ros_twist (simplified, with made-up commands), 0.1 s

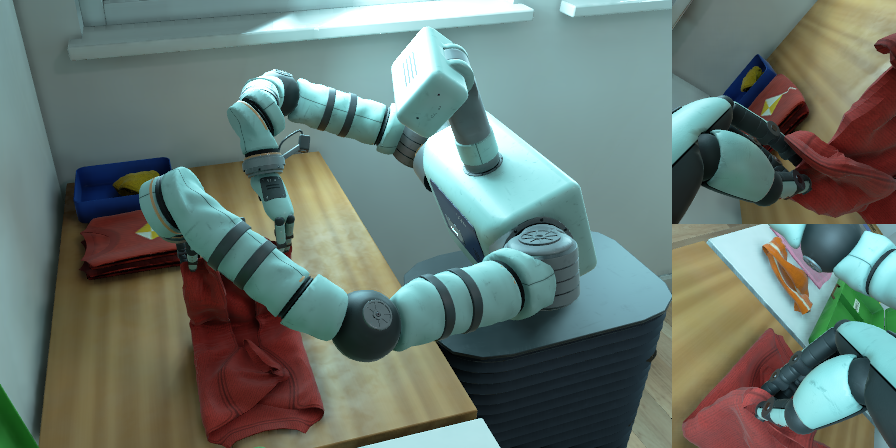R 508 43 946, 0 -4 -100, 0 100 -4, 3, tips 13 27 105, 18 42 105, 5 43 105. L 651 41 945, -1 -8 -100, 0 100 -8, 2, tips 13 -29 105, 20 -44 105, 2 -43 106. Base. Camera 677 906 1536, -24 -81 -53, -96 29 0

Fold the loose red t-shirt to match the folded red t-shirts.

right_twist: {linear: {x: -0.004, y: 0.008, z: -0.001}, angular: {x: 0.00, y: 0.00, z: 0.00}}
right_gripper: {position: 0.000}
right_thumb: {thumb_x: 0.000, thumb_y: 0.000, thumb_z: 0.000}
right_index: {index_x: 0.000, index_y: 0.000, index_z: 0.000}
right_middle: {middle_x: 0.000, middle_y: 0.000, middle_z: 0.000}
left_twist: {linear: {x: -0.003, y: 0.007, z: -0.001}, angular: {x: 0.00, y: 0.00, z: 0.00}}
left_gripper: {position: 0.000}
left_thumb: {thumb_x: 0.000, thumb_y: 0.000, thumb_z: 0.000}
left_index: {index_x: 0.000, index_y: 0.000, index_z: 0.000}
left_middle: {middle_x: 0.000, middle_y: 0.000, middle_z: 0.000}
cmd_vel: {linear: {x: 0.000, y: 0.000}, angular: {z: 0.00}}
